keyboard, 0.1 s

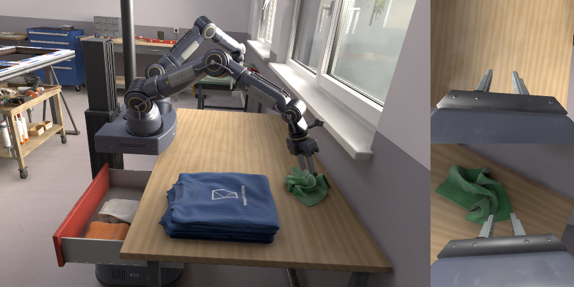R 366 499 938, 38 93 -4, 40 -20 -89, 35. L 148 410 1726, 0 91 -42, -100 0 1, 43. Base. Camera 1421, 3 41 91, 100 -7 0

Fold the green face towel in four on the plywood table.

R> a1 f3 s4 i2 e4
